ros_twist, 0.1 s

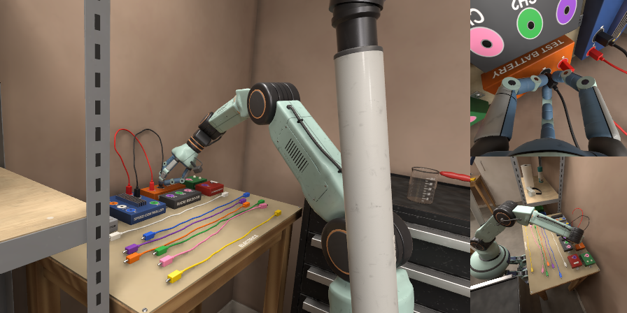R 644 -155 55, 45 43 -79, 53 58 62, 13, tips 0 -10 143, 15 6 146, -16 5 146. Base. Camera -112 595 356, 53 -83 -19, -83 -55 8

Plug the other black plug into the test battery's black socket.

twist: {linear: {x: 0.000, y: 0.000, z: 0.000}, angular: {x: 0.00, y: 0.00, z: 0.00}}
gripper: {position: 0.025}
thumb: {thumb_x: 0.000, thumb_y: 0.000, thumb_z: 0.000}
index: {index_x: -0.009, index_y: -0.003, index_z: -0.001}
middle: {middle_x: 0.021, middle_y: -0.011, middle_z: -0.001}
cmd_vel: {linear: {x: 0.000, y: 0.000}, angular: {z: 0.00}}
